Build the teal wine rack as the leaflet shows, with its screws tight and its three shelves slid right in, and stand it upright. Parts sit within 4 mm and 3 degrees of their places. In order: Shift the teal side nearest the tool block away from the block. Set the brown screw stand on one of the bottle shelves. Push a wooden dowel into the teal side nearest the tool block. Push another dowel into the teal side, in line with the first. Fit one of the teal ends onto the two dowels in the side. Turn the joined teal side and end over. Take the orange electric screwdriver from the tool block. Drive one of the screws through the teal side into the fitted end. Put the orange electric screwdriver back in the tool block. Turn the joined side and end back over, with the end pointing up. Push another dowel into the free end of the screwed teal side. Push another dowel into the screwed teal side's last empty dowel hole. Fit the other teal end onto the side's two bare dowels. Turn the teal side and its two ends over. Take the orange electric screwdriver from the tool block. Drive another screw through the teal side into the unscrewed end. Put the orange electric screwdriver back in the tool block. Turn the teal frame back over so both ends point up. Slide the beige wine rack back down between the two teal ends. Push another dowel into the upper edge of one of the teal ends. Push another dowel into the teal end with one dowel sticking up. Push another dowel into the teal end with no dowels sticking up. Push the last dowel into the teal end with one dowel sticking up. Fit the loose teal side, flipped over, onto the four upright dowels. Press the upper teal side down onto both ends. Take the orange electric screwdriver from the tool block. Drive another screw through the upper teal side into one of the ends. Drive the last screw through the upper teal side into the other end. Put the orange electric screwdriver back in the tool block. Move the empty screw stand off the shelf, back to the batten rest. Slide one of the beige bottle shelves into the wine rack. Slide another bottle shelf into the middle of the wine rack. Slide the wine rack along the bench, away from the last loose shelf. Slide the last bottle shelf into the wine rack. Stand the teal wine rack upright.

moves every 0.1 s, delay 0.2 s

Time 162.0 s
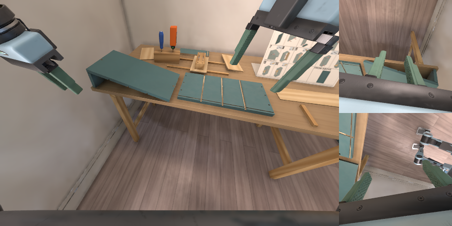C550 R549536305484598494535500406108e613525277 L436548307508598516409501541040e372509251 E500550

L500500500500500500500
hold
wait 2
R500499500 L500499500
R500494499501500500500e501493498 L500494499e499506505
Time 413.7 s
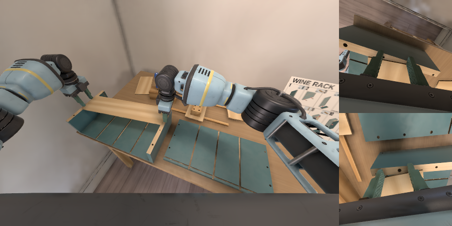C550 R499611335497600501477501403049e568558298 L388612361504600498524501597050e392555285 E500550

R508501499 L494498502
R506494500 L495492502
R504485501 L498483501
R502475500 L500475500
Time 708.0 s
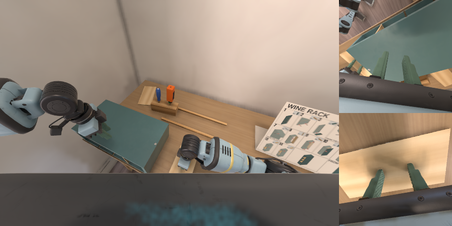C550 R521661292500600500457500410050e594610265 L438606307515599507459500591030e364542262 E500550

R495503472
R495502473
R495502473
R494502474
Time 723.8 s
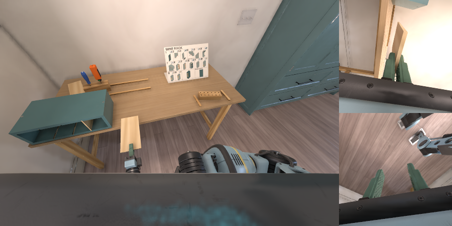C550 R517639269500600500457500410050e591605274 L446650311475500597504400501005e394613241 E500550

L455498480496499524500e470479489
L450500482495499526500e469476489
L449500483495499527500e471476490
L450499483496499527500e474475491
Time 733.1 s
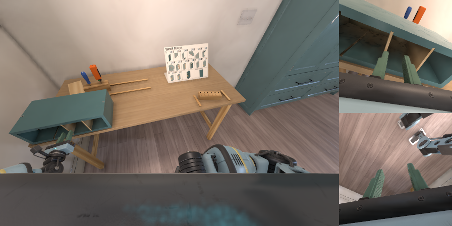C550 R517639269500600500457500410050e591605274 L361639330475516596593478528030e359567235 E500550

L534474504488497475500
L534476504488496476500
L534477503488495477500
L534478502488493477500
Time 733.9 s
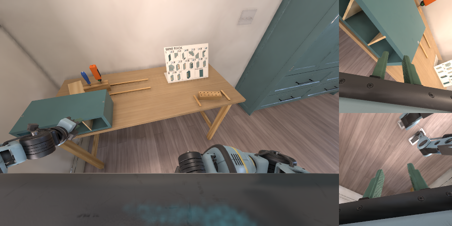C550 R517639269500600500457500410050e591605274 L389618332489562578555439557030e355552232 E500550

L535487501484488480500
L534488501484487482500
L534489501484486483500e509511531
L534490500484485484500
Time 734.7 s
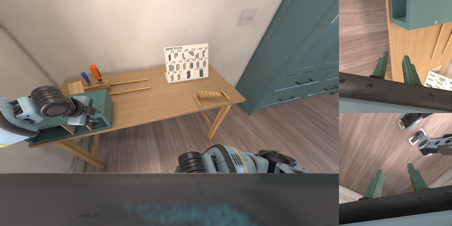C550 R517639269500600500457500410050e591605274 L419608333505592539495462592030e363561255 E500550

L533496500482483490500
L532497500483484492500
L526499500486487494500
L518499500490491496500
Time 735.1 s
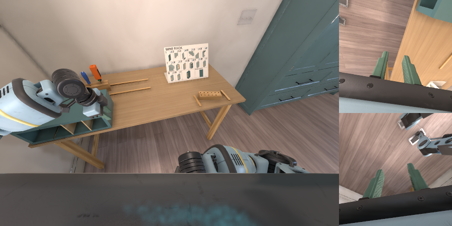C550 R517639269500600500457500410050e591605274 L433606332513598515467490594030e373566270 E500550

L509499499494495497500
L503500499498498499500
hold
hold
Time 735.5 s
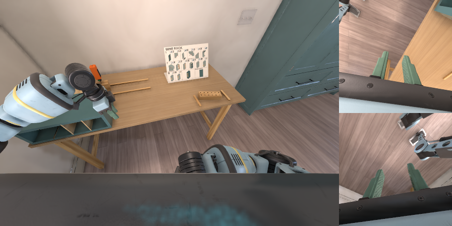C550 R517639269500600500457500410050e591605274 L438606332516599507458500591030e377567275 E500550

hold
B502501499
B509504498
L500500501 B517509496
B526514493
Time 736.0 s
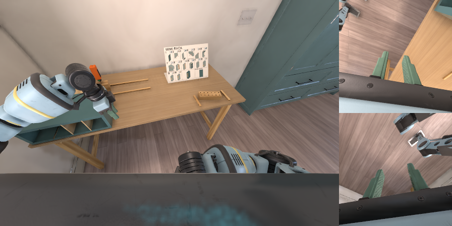C550 R517639269500600500457500410050e591605275 L438606333515599507459500591030e376567276 E500550

B534518491
B541521490
B547524488
B553526486
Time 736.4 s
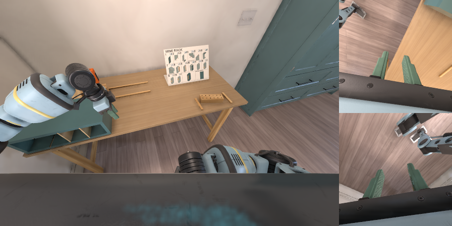C550 R517639269500600500457500410050e591605274 L438606332516599507459500591030e377567275 E500550

B557529485
B560530485
B562531484
B562531484
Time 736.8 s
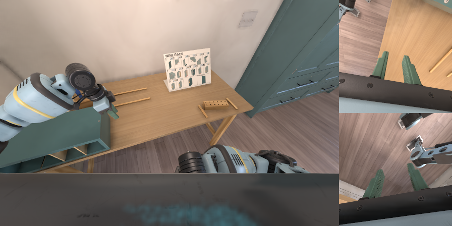C550 R517639269500600500457500410050e591605274 L438606332516599507459500591030e377567275 E500550

B561531484
L500500500 B559530485
B556529486
B552526487
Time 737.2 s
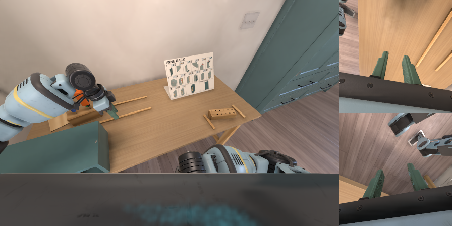C550 R517639269500600500457500410050e591605273 L438606332516599507459500591030e377567274 E500550

B547523488
B540520489
B533517491
B525513494
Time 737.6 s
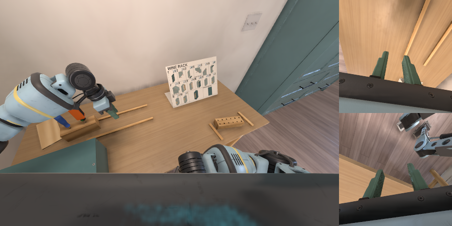C550 R517639269500600500457500410050e592605271 L438606332516599507459500591030e378567271 E500550

B517509496
B508504498
hold
hold
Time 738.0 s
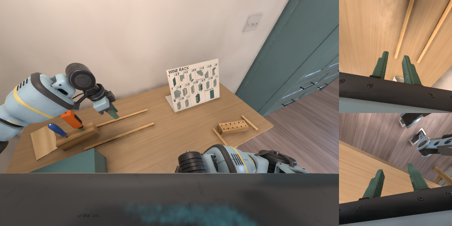C550 R517639268500600500457500410050e592604273 L438606332516599507459500591030e377567274 E500550

hold
hold
hold
hold
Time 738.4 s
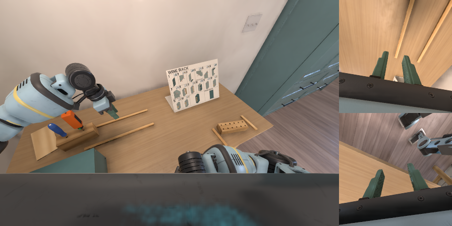C550 R517639269500600500457500410050e591605274 L438606332516599507459500591030e377567275 E500550

hold
R500499500 L500499500
L500498500
Re497508504 Le498505503
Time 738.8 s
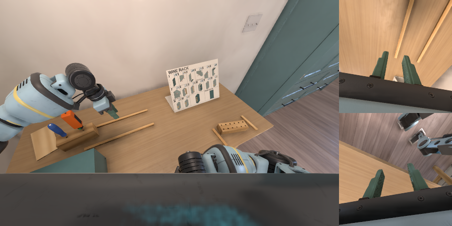C550 R517639269500600500457500410050e591605274 L438606332516599507459500591030e377567275 E500550

R500499500e495515507 Le497509505
Re493520509 Le497513507
Re491517512 Le497512508
Re492512520 Le498514508
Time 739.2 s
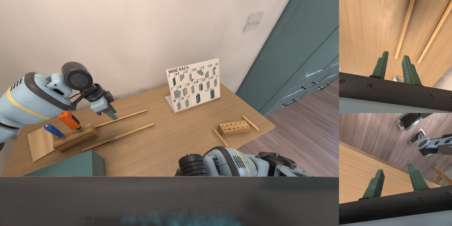C550 R517635264500600500457500410050e589605272 L438601328516599507459500591030e376566272 E500550

Re493506527 Le498514508
R500500501e492503528 Le499514508
Re493503524 L500500500e499513508
Re494502520 Le500511506
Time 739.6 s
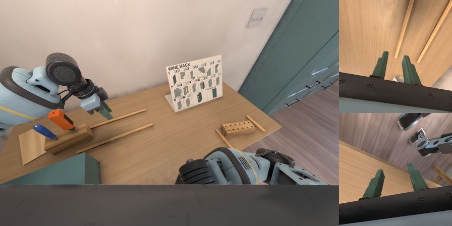C550 R517626258500600500457500410050e586600275 L438592322516599507459500591030e375563270 E500550

R500500499e495501515 Le500509505
R500501499e496501509 L501501500
Re499501504
hold
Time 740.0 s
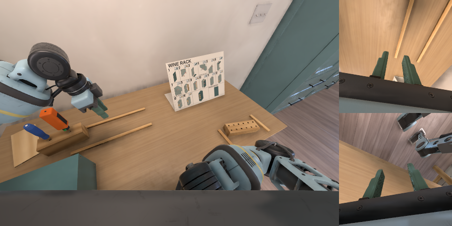C550 R517620255500600500457500410050e584595279 L438587319516599507459500591030e375561269 E500550

hold
hold
L499501500500500500519
hold
hold
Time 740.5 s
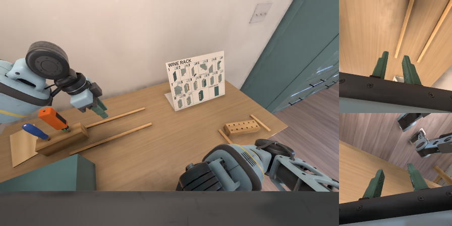C550 R517620255500600500457500410050e584595279 L438587319516599507459500591030e375561269 E500550

hold
L500500500500500500522
hold
hold
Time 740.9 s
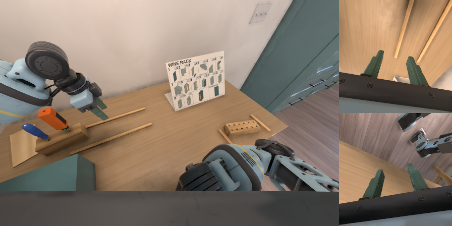C550 R517620255500600500457500410050e584595279 L438587319516599507459500591056e375561269 E500550

hold
L500501500500500500522
hold
hold
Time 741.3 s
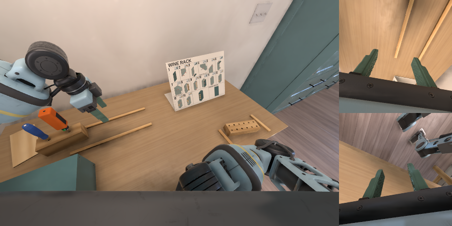C550 R517620255500600500457500410050e584595279 L438586319516599507459500591078e375561269 E500550

hold
L500500500500500500517
hold
L496500496
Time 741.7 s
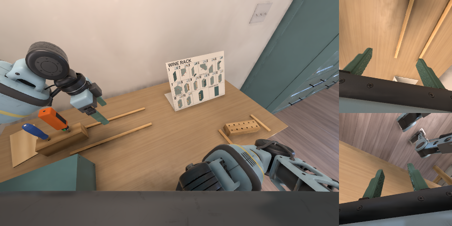C550 R517620255500600500457500410050e584595279 L438587319516599507459500591100e375561269 E500550

L487502488
L478503480499500501500
L469504471
L462505465499500501500
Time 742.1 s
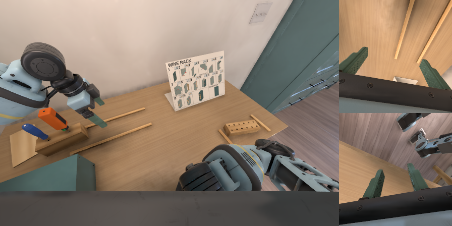C550 R517620255500600500457500410050e584595279 L434587315515599507459500591110e370560263 E500550

L459506462499500501500
L459505463499500502500
L460505463
L460505463499499501500
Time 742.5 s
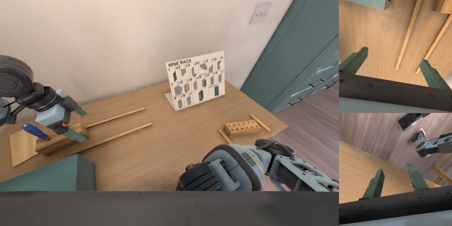C550 R517620255500600500457500410050e584595279 L418589301513599506459500591110e358552240 E500550

L459505463499499502500
L459505463499500502500e502455440
L460505463499500501500
L460504463499500501500
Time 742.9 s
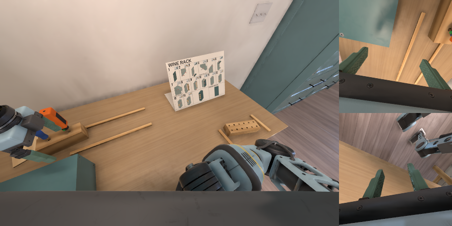C550 R517620255500600500457500410050e584595279 L401592285511599505458500591110e355533213 E500550

L459504463499500502500
L459505463499499502500
L459505463499499502500
L459505463e519487465
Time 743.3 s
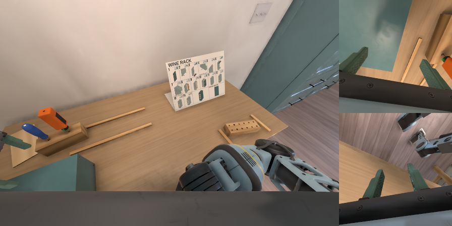C550 R517620255500600500457500410050e584595279 L384593269509600504458500591110e362518192 E500550

L460505463499500502500e518492469
L460506462e517494473
L460505462499500502500e516495477
L459505463499500502500e513497480
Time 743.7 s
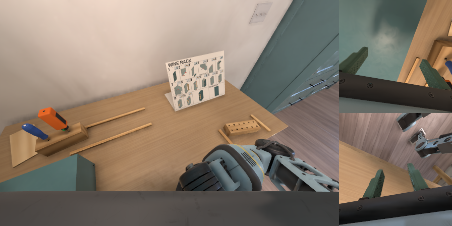C550 R517620255500600500457500410050e584595279 L366596253507600503458500591110e370514178 E500550

L459505463499500502500e511500484
L460505463499500502500e510501486
L460505463498499502500e507503489
L460505463
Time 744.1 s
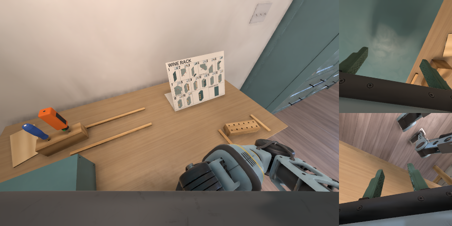C550 R517620255500600500457500410050e584595279 L348598237505600502458500591110e375514170 E500550

L460506463499500502500
L460506463499500502500
L461505463499500502500
L465504467499500502500
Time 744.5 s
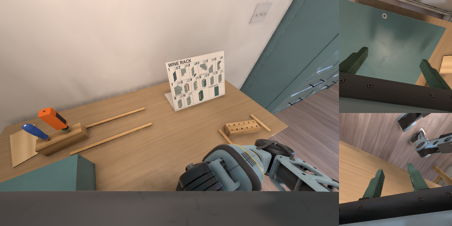C550 R517620255500600500457500410050e584595279 L331600222502600501457500590110e377517167 E500550

L473503475
L482502484
L492501493
hold
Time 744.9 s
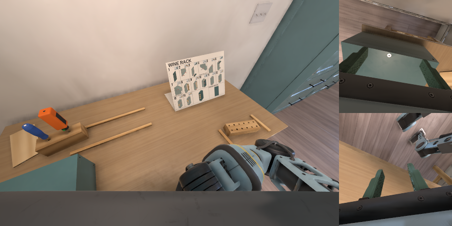C550 R517620255500600500457500410050e584595279 L318602209501600500457500590110e376520166 E500550

hold
hold
L499504500
L499509500
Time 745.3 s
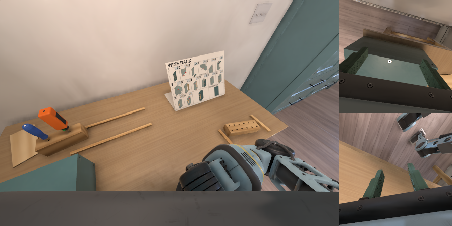C550 R517620255500600500457500410050e584595279 L317602208501600500457500590110e375520166 E500550

L499516501
L498521501
L498525501
L498526502
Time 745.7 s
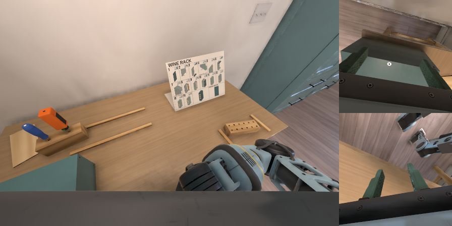C550 R517620255500600500457500410050e584595279 L316607208501600500457500590110e374523168 E500550

L499523502
L500518502
L502511502
L505506502
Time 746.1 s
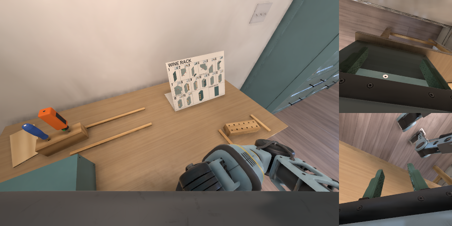C550 R517620255500600500457500410050e584595279 L316617209501600500457500590110e371527170 E500550

L506502503
L506500503
L506499503
L506500503
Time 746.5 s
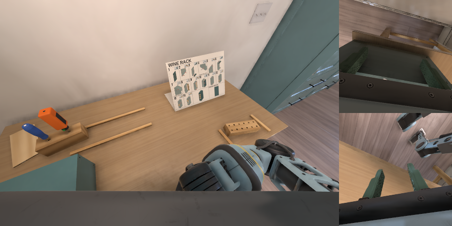C550 R517620255500600500457500410050e584595279 L317620210500600500457500590110e371527170 E500550

L506500503
L510500504
L515500507
L519500510500499500500
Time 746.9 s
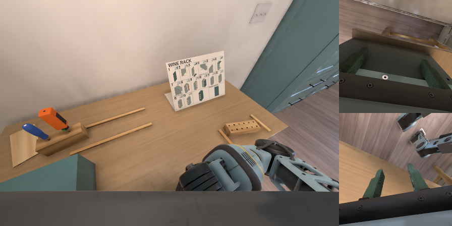C550 R517620255500600500457500410050e584595279 L319620211500600500458500591110e372526169 E500550

L522500512
L524500513
L526500513
L526500513e503495498
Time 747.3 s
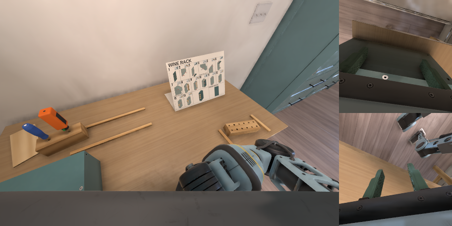C550 R517620255500600500457500410050e584595279 L326620214500600500457500590110e373523168 E500550

L526500514e503496498
L525500514
L526500513
L526500513
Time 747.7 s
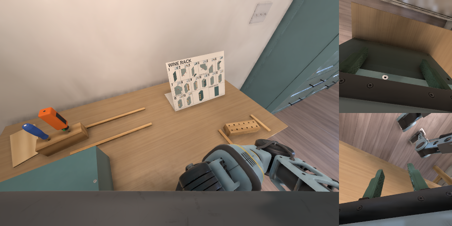C550 R517620255500600500457500410050e584595279 L336619219500600500457500590110e375521168 E500550

L526500513
L525500513
L525500513
L526500513e499499502
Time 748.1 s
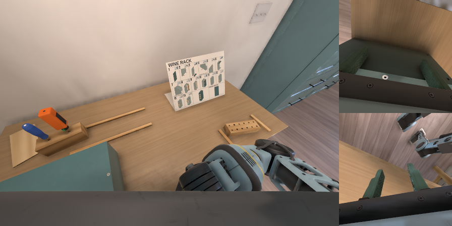C550 R517620255500600500457500410050e584595279 L346619223500600500456500590110e375518169 E500550

L526500513e498500502
L526500513e497500503
L525500513e497500505
L524500512e497500505
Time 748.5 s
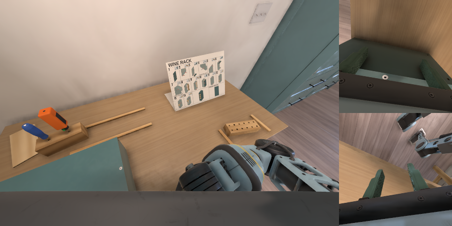C550 R517620255500600500457500410050e584595279 L355620228500600500456500590110e374518170 E500550

L519500509
L513500507
L507500504
hold
